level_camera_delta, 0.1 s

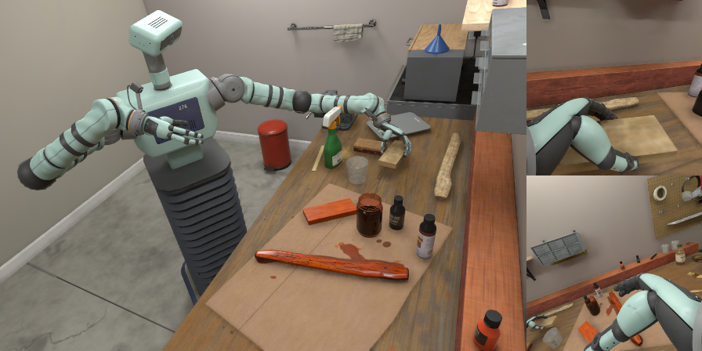R -245 388 800, 74 47 48, 52 6 -85, 81, tips 13 -10 103, 18 89 104, 3 90 105. L 359 704 1051, -25 73 -64, -93 0 36, 59, tips 13 -4 105, 18 -74 105, 4 -77 105. Camera 783, -9 57 82, 99 15 0

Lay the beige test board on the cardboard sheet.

R501500499 L501501500500501500486t502469495i499520498m500512499
